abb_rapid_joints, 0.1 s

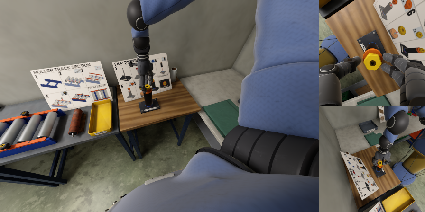R joints 135 35 -133 122 -60 23 -151, 646 -206 196, -1 0 -100, 77 -64 -1, 53, tips 0 -39 177, 15 37 178, -15 37 178. Torso joints 652. Camera 126 -41 625, 59 -29 -76, -44 -90 0
MoveAbsJ [134.6,35.0,-132.6,122.2,-60.2,22.9,-150.7], vmax, fine, tool0;
g_MoveTo 52.8;
Set_thumb [0.0,-38.7,176.8];
Set_index [15.2,36.7,177.8];
Set_middle [-15.2,36.5,178.0];
Set_torso [652.2];

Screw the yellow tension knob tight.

MoveAbsJ [134.5,35.0,-132.7,122.1,-60.2,23.0,-150.6], vmax, fine, tool0;
g_MoveTo 43.4;
Set_thumb [0.0,-31.7,176.9];
Set_index [15.2,30.7,177.8];
Set_middle [-15.2,29.5,178.0];
